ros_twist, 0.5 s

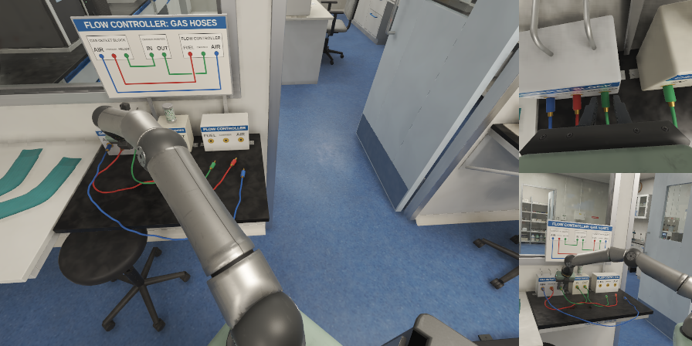R 828 -186 64, 38 -32 -87, -73 -68 -7, 28. Base. Camera -16 88 676, 45 -54 -71, -77 -64 0

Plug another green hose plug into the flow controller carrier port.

twist: {linear: {x: -0.074, y: -0.005, z: 0.059}, angular: {x: 0.02, y: 0.03, z: -0.08}}
gripper: {position: 0.028}
cmd_vel: {linear: {x: 0.000, y: 0.000}, angular: {z: 0.000}}
